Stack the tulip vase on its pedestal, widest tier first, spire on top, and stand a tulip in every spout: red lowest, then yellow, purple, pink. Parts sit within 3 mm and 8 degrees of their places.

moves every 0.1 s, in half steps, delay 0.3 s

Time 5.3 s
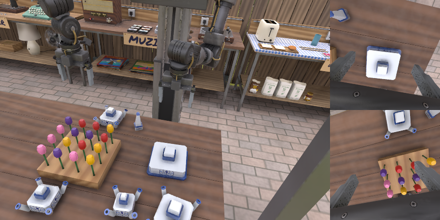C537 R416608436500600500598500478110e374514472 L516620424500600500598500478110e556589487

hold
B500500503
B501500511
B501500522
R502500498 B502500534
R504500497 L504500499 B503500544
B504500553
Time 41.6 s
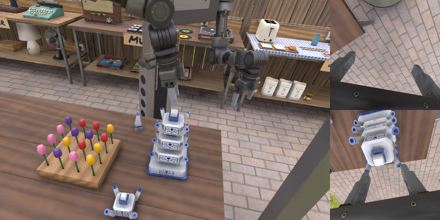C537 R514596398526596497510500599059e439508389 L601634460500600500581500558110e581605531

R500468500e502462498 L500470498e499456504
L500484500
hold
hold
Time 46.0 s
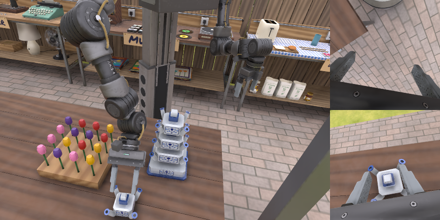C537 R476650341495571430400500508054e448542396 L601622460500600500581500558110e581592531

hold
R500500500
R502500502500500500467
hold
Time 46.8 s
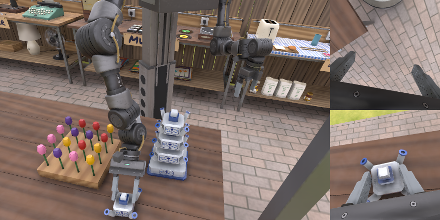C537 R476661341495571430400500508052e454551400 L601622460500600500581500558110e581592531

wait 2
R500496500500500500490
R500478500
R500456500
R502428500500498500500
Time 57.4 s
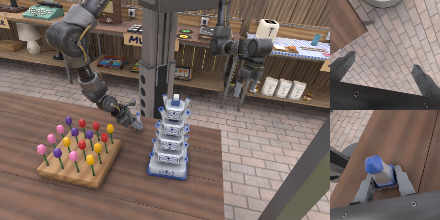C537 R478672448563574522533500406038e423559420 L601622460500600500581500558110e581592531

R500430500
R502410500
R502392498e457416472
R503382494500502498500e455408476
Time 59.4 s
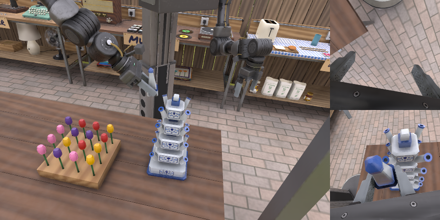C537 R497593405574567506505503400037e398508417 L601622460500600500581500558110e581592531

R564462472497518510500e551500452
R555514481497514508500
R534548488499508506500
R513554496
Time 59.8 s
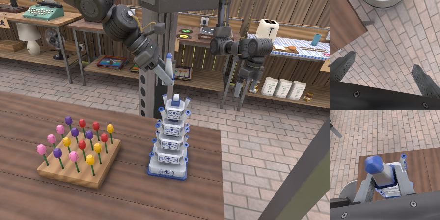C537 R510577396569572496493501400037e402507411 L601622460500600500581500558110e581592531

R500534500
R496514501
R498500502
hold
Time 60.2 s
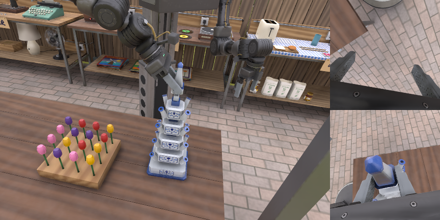C537 R516585394566575493488501401037e411510404 L601623460500600500581500558110e581592531

hold
hold
R500500500
R502502502
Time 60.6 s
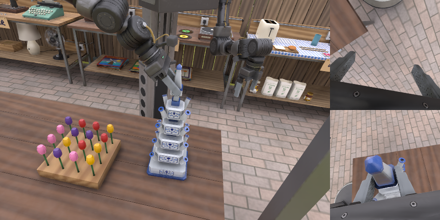C537 R516585394566574492488500401037e411511404 L601622460500600500581500558110e581592531

R504506503
R504510501
R502512500
R500512500
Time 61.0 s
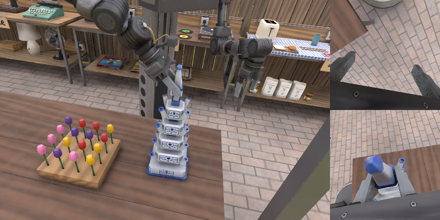C537 R516586394566574492488500401037e412511404 L601622460500600500581500558110e581592531

R500512500
R500512500
R500512502
R500512502
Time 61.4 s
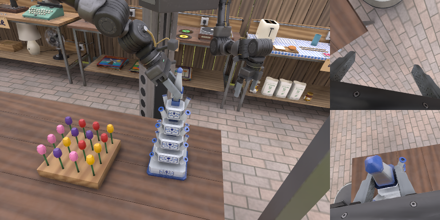C537 R517588394566574492488500401037e412512404 L601623460500600500581500558110e581592531

R500512500
R500512500
R500508500
hold
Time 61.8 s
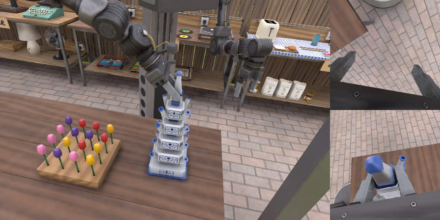C537 R517591394566574492488500401037e413513403 L601623460500600500581500558110e581592531

R500498500
hold
hold
hold
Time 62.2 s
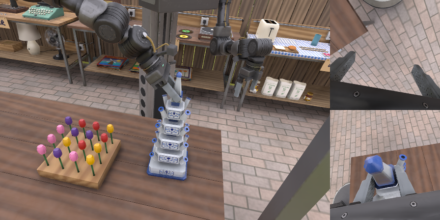C537 R517592394567574492488500401037e413514403 L601622460500600500581500558110e581592531

hold
hold
R500500500500500498526
hold
hold
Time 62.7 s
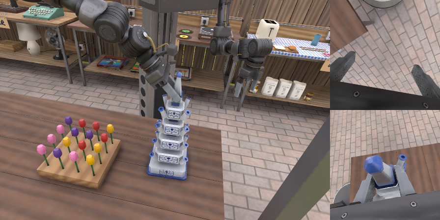C537 R517592394566574492488500401037e413514403 L601622460500600500581500558110e581592531

hold
hold
hold
R494490501
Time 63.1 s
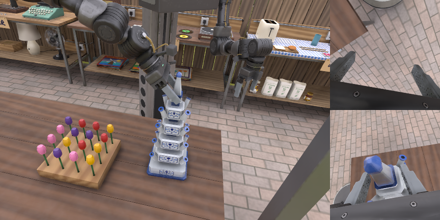C537 R517592394567574492488501401063e413514404 L601622460500600500581500558110e581592531

R479470503
R459446503500502500500
R437428504504506503500
R417424499509512505479
R402434495517518506500
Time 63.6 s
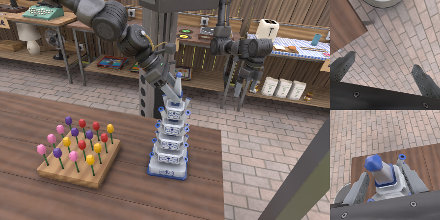C537 R515590394567574492488501401063e411513405 L601623460500600500581500558110e581592531

R394452490523524507500
R395472486525528509500
R399486485527530512500
R403496483529530512500
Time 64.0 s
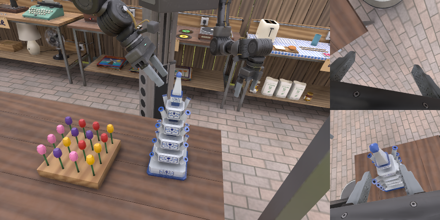C537 R500576394565576492481506402046e398504416 L601622460500600500581500558110e581592531

R407500484529530512500
R413506488527530512500
R416510491527530512500e480496528
R418514493527532512500
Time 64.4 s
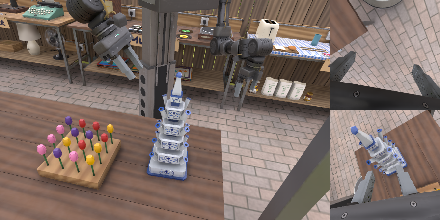C537 R477572391557582494459523412042e387498430 L601622460500600500581500558110e581592531

R426518496524532513500
R430524497524532513500
R436528499526530514500
R441532502524530513500
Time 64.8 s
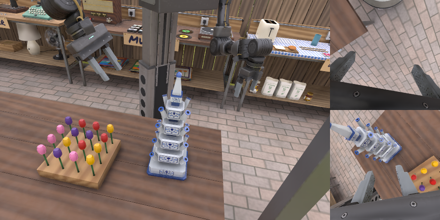C537 R463574390551586498442533425042e385497434 L601623460500600500581500558110e581592531

R449534503524532515500
R455538504524532515500
R461542507524532515500
R467546508522532515500
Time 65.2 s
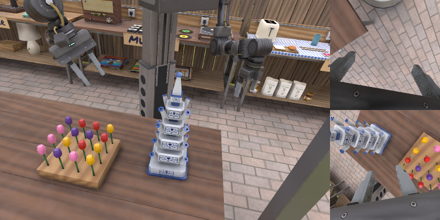C537 R450579390544590503425538446042e385496435 L601622460500600500581500558110e581592531

R475548509522532515500
R483552510522532515500
R490554511522532515500
R497556510522532515500
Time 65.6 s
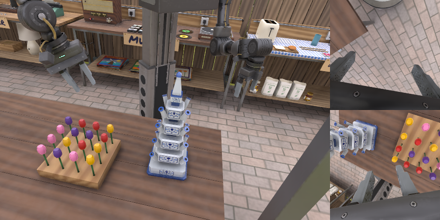C537 R442587391536593510412537471042e386497432 L601622460500600500581500558110e581592531

R503556508522532515500
R509558509522532515500
R517560510520532515500
R523562509520532515500
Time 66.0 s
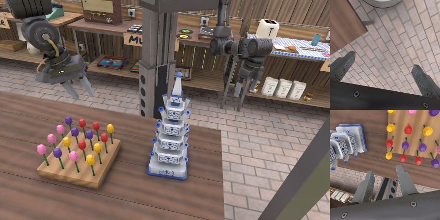C537 R439598393530594517405531497042e390500426 L601622460500600500581500558110e581592531

R529566510520534515500
R533572508520534515500e553538449
R531584508520530513500e559548451
R526596501515524510500e562554456
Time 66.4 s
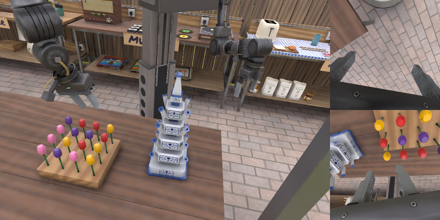C537 R442610395525593525404520522042e397506418 L601622460500600500581500558110e581592531

R518598502511516508500e557562467
R510580499503508504500
R504552501
R500524502
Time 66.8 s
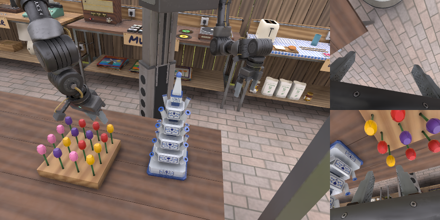C537 R448626396523592533410507543042e408515408 L601623460500600500581500558110e581592531

R500506502
R500500500500500500500
hold
hold
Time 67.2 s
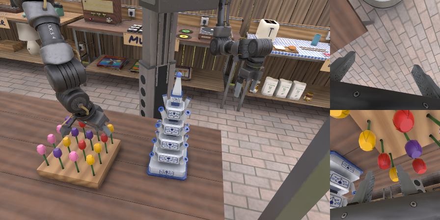C537 R449638396523591534412505546042e414523405 L601622460500600500581500558110e581592531

R502522498
R502546498
R502554498
R500546498
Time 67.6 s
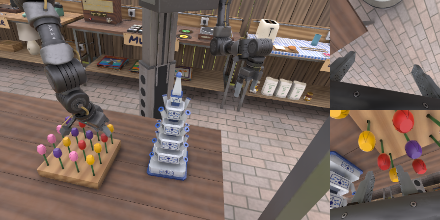C537 R449638396523591534412505546042e415524405 L601623460500600500581500558110e581592531

R500526498
hold
hold
R500500502498500502479
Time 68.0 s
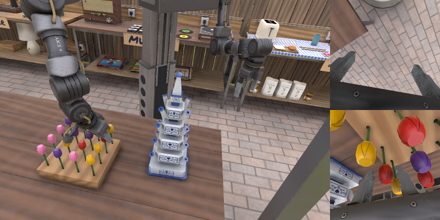C537 R450647395523591534412505546042e419530404 L601622460500600500581500558110e581592531

hold
R500500500500500500500
hold
hold
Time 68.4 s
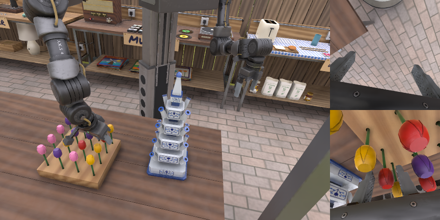C537 R449648395523591534411505546042e420531404 L601622460500600500581500558110e581592531

hold
R500496500500500500495
R500478502
R500456502
R497432504
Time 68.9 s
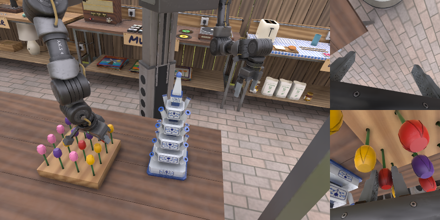C537 R449648395523591534412505546025e419531404 L601622460500600500581500558110e581592531

R499414504
R501398508
R505388511500502500500
R516386518500504502500
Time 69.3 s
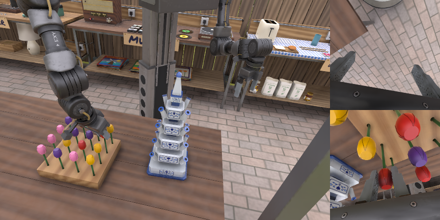C537 R449641396522592533411505546025e415525405 L601623460500600500581500558110e581592531

R529394526499504504500
R553416541499506508500
R574442552497510510500
R591474559497512510500
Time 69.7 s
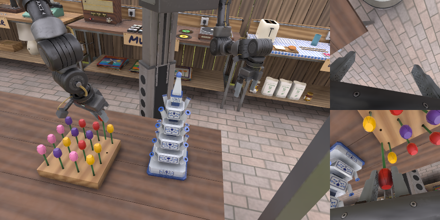C537 R450620398522592532412505548025e405513410 L601623460500600500581500558110e581592531

R597494559495514509500e543518465
R601506558495514509500e561524454
R604508554493514509500e576530448
R604510552493516507500e590538447
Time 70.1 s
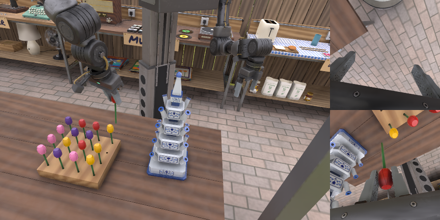C537 R463607407519594529415501553025e404510410 L601622460500600500581500558110e581592531

R609508549491516507500
R610508541489518507500
R613508533487520506500
R616510524487522504500
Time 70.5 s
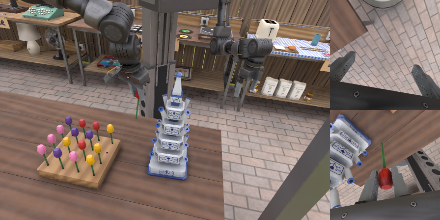C537 R483609417515596523421498561025e418516400 L601622460500600500581500558110e581592531

R617510514485522504500e657528470
R616510505483526506500e668516480
R617510497483528508500e677496489
R616512489481530510500e682476500
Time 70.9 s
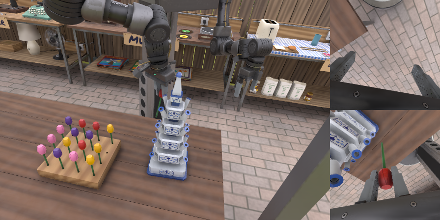C537 R505611424513598513429500571025e443524391 L601623460500600500581500558110e581592531

R612516481481532510500e676468515
R594528476483530510500e648474526
R572540473485526508500e611494531
R538544475489516505500
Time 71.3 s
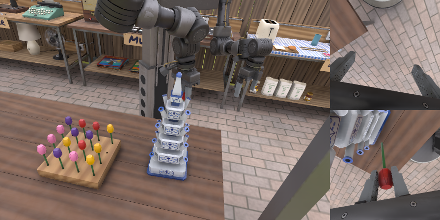C537 R528613423509600500443506582025e477524388 L601622460500600500581500558110e581592531

R507540481494508501500
R491528489
R493516495
hold
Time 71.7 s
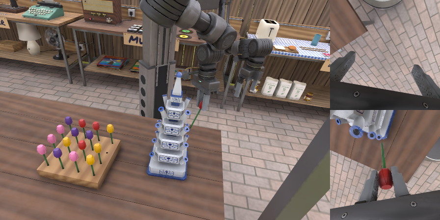C537 R544620418502599488457512590025e500522392 L601623460500600500581500558110e581592531

R500500500
hold
R500500500
hold
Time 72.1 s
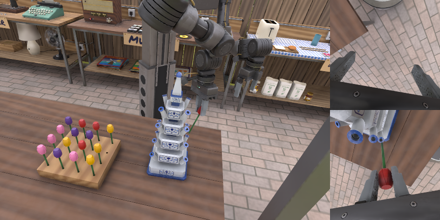C537 R542624416502599487459512590025e499525393 L600622460500600500581500558110e581592531

R498502500
R496506497498500502500
R495508495
R495510495
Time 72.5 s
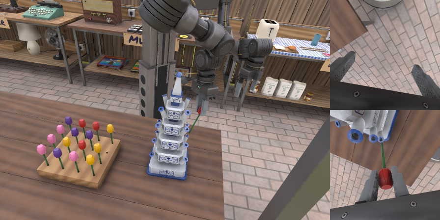C537 R542624416502599487458512590025e499525393 L601623460500600500581500558110e581592531

R495510495
R494512497
R494510497
R496508497
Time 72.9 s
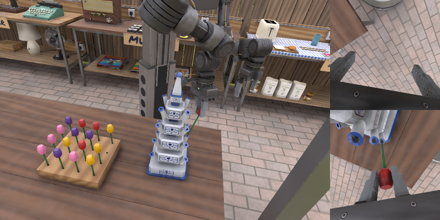C537 R542625416501599486458513590025e499526393 L601623460500600500581500558110e581592531

hold
hold
hold
R494510497
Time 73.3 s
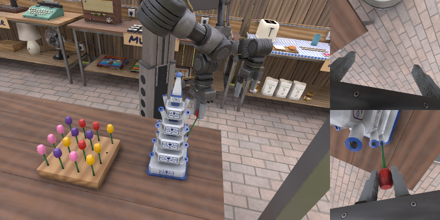C537 R541627415501599486458513590025e498527393 L601622460500600500581500558110e581592531

R491522493
R487530490
R487528490
R489522492
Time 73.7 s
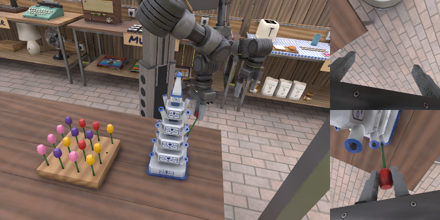C537 R540629414501599486458513590025e497528393 L601623460500600500581500558110e581592531

R495516495500500500518
hold
hold
R500500500
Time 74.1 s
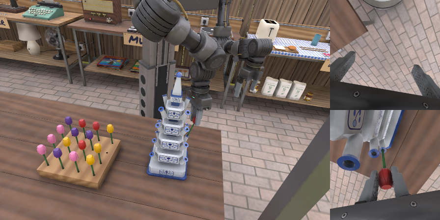C537 R538634413501599486458513590025e495531393 L601622460500600500581500558110e581592531

R500496500
R503476506
R502452516e509468491
R483442536504496499500e494462485
R456450555508492497500e470472482
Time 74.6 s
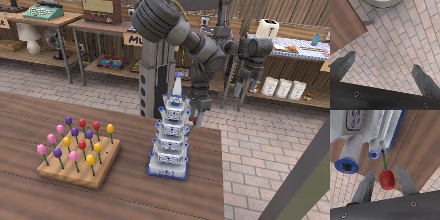C537 R538634413501599486458513590043e494532393 L601623460500600500581500558110e581592531

R427474565513490496500e438496482
R407498564515488494500e413514484
R394512554517488490500e379522486
R391514546520488488500
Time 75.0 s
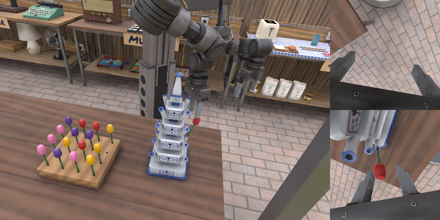C537 R535625419503599489456511589043e493526391 L601623460500600500581500558110e581592531

R389512532522488487500
R388508521524488485500
R386506509522490483500
R385504497518490482500
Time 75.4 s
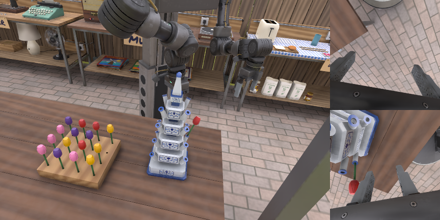C537 R515626430509600500450504586043e471529389 L601623460500600500581500558110e581592531

R387504485516488484500
R388504477514488484500
R389504471510488485500e387448558
R388504465508488487500e410450553
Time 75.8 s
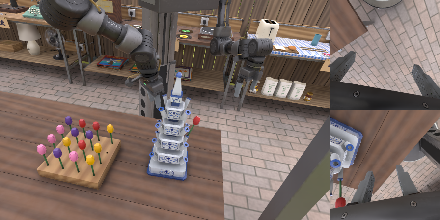C537 R493627433519597516444498583043e433527395 L601622460500600500581500558110e581592531

R392504459506488489500
R393508455503488490500
R393508453499488492500
R395510452497488494500
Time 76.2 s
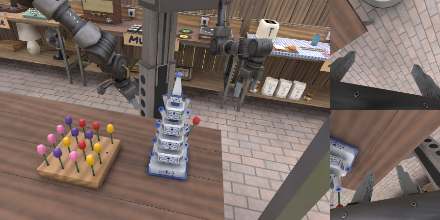C537 R469628427528593526436498577043e406516409 L601622460500600500581500558110e581592531

R399518452497488496500
R411528456497488496500
R438540467
R468544482498496498500
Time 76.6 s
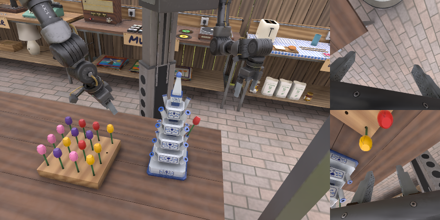C537 R450629419531591528431501572043e400512415 L601622460500600500581500558110e581592531

R491530495
hold
hold
hold
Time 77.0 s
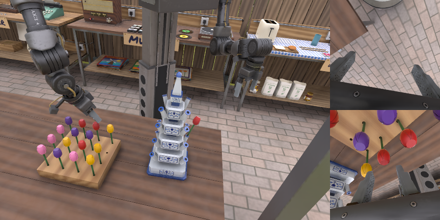C537 R437636413532591528427504568043e401514414 L600622460500600500581500558110e581592531

hold
R502524498
R504546499
R504556501
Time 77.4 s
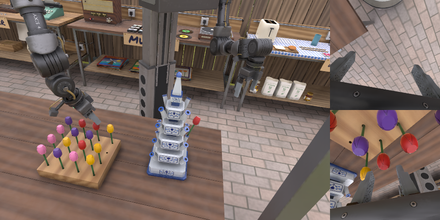C537 R436638413532591528427505568043e401515414 L601622460500600500581500558110e581592531

R502544500498500502500e528532484
R500526500
hold
hold
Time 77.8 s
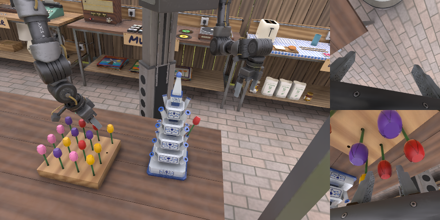C537 R437645412532591528427504568043e405521412 L601622460500600500581500558110e581592531

R500500500500500500479
R500500500
hold
hold
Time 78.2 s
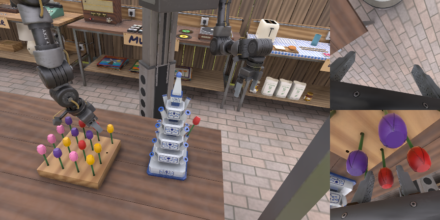C537 R437648412531591527427505568043e407523410 L601622460500600500581500558110e581592531

hold
R500498500500500500494
R500496500
R500478502
